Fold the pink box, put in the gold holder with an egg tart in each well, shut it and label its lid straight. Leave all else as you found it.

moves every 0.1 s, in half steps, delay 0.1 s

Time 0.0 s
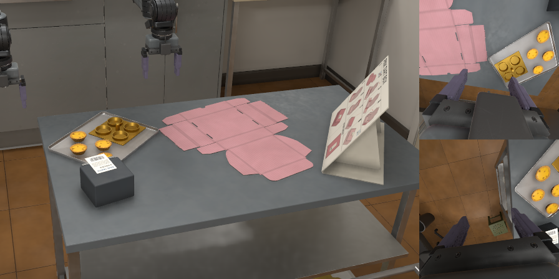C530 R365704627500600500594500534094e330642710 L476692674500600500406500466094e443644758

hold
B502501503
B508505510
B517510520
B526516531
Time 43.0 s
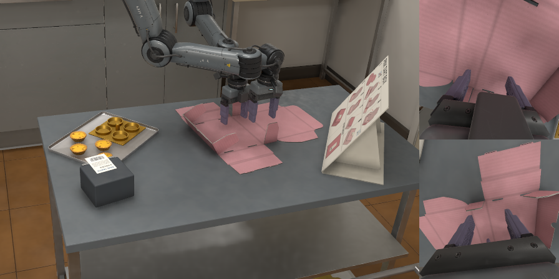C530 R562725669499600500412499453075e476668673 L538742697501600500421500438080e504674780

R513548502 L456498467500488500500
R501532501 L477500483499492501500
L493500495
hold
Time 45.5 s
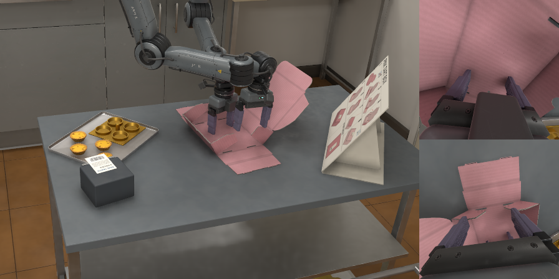C530 R549727657490599494413489452093e469670671 L528747689500600500428500431080e503674774

R471526492494500517500
R476528495497500514500
R484526501
R490526507500500503489
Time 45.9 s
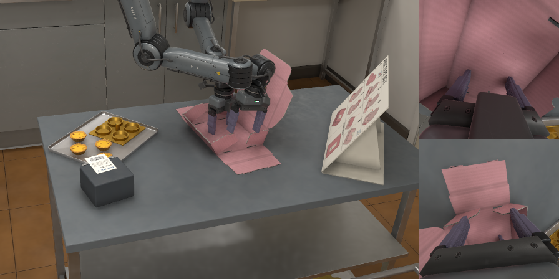C530 R544729654483598490414480453091e468670670 L528747689500600500428500431080e503674774

R501524513501498499500
R509522516506498497478
R512522519507498496500
R509522516506498492478
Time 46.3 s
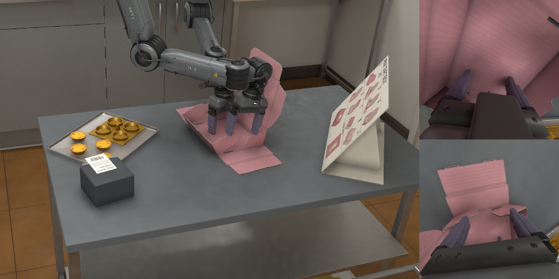C530 R544731654486599491413483453081e467671669 L528747689500600500428500431080e503674774

R508518512511500485500
R507516510513500482500
R502520511509500486500
R500522511505500493500
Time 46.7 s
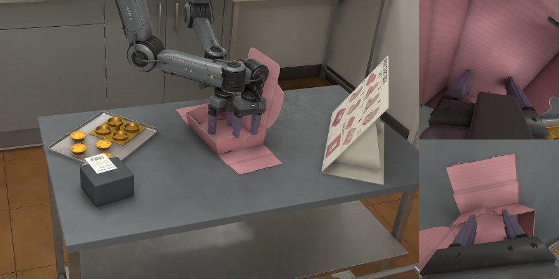C530 R546732656497600498412496452057e464672669 L528747689500600500428500431080e503674774

R497524514
R495526515
R495526515503498503500
hold
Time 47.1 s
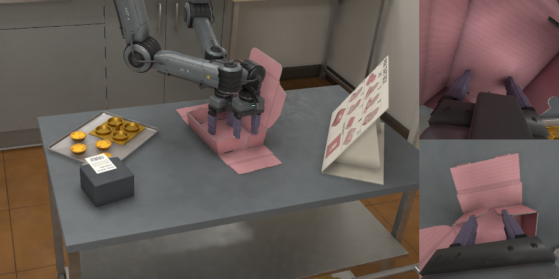C530 R547732656501600499412501453055e461672669 L528747689500600500428500431080e503674774

hold
R495522513504500499492 L498484504500494500470
R494518511507500496484 L498454504500486500500
R493522510507500496500 L500430506500476500500
R493528510506500495477 L497426508500468500500
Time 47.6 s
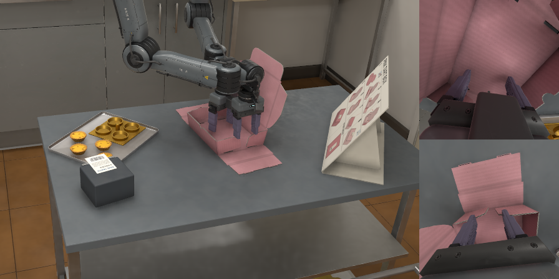C530 R547732656504600501412504453057e460673670 L528742689500600500432500427080e503674775

R491530508507500493500e478502493 L483436523500464500500
R496520504506500492500e480500499 L476450541500464500500
L469472558501464501500
R496512504 L463492566501462501500
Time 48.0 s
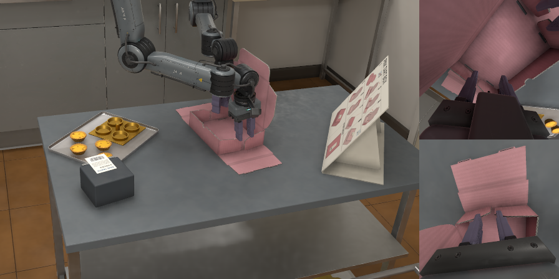C530 R546735657511599506412512454032e456673669 L526728694500600499453500412050e507674781

R496514504 L459502570503462500500
R494518505 L460502572501464499500
R494520508 L462502571500464500500
R494522508 L462502571501464501500
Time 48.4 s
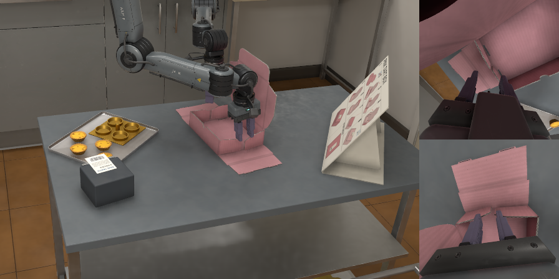C530 R546735657512599505412513454032e456673669 L518727708501600500480500402050e509672796

L460502569501464501500
L460502572500464500500
L460500572500464500500
L462502571500464500500
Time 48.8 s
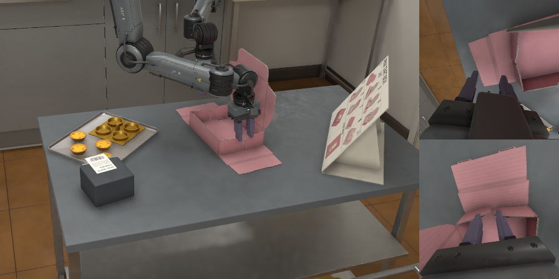C530 R546736657511599505412512454032e456673669 L509727723500600500508500400050e512668810

L463518564501464501500
L469534555501464501500
L479548533500468500500
L492550515500474500500
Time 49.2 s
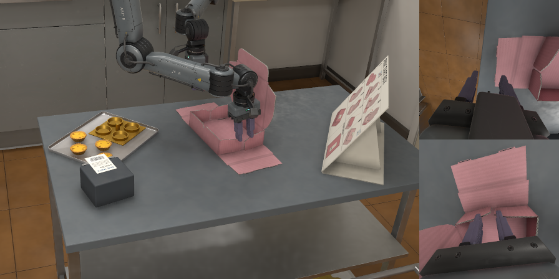C530 R546736657511599505412512454032e456673669 L502731737500600500535500406050e511664821

L497532506500484500500
L498512504
L503502503501500499500
hold
